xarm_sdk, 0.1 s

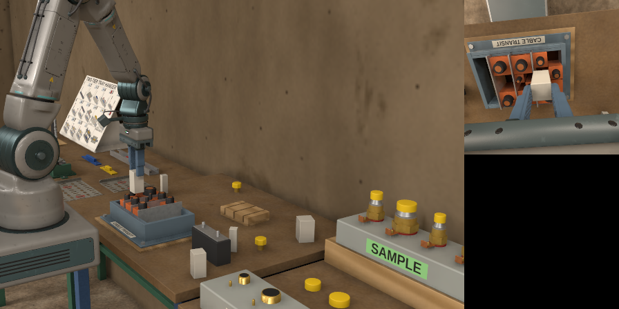R 389 153 152, 0 0 -100, -1 100 0, 28. Base. Camera -293 -1347 629, 53 81 -26, 84 -55 1
arm.set_servo_cartesian([388.6, 152.6, 152.0, 180.0, -0.1, -179.3])
arm.set_gripper_position(219)
base.move(0.0, 0.0, 0.0)

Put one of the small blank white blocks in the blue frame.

arm.set_servo_cartesian([388.7, 153.1, 134.8, 179.6, 0.3, -178.8])
arm.set_gripper_position(0)
